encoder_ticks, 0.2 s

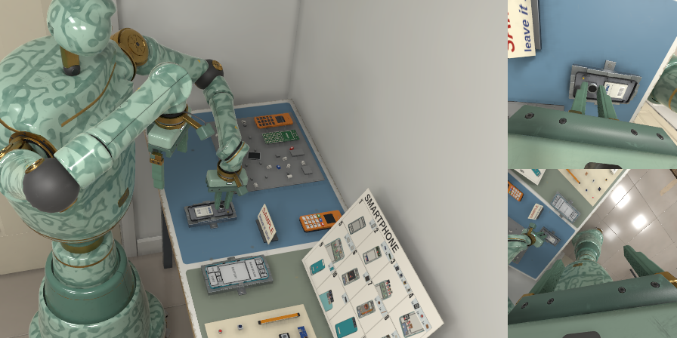R joints 138 36 -95 108 -92 123 -149, 347 -138 510, 0 0 -100, 0 -100 0, 110. L joints 45 48 -71 111 90 -99 32, 352 207 47, -8 -7 -99, -84 -53 11, 19. Torso joints 392. Base. Camera 761 -1052 1465, -18 70 -69, 95 31 7
3618,2457,969,3275,996,3446,352,110,2563,2594,1241,3312,3074,924,2410,19,392,0,0,2048

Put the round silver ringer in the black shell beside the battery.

3618,2457,969,3275,995,3446,352,110,2557,2598,1239,3311,3066,928,2400,16,392,0,0,2048
